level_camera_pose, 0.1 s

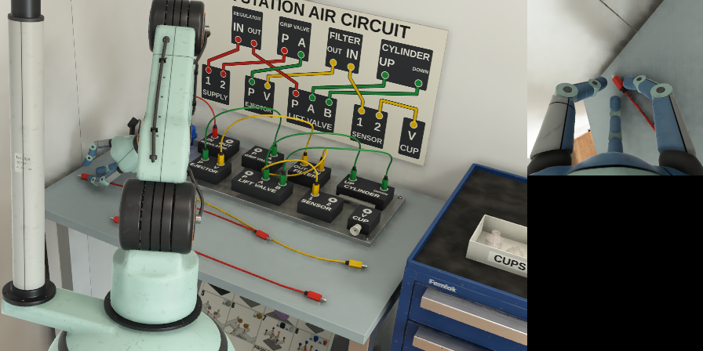R -354 903 1591, -79 57 22, 55 82 -15, 28, tips 0 -22 147, 19 11 147, -19 11 147. Base. Camera 934, 3 49 87, 100 -6 0
R412726648421557522555582485028t500500500i500500500m500500500 B500500500

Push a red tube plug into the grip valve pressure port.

R409728649421558523555582485028t500499499m500501500
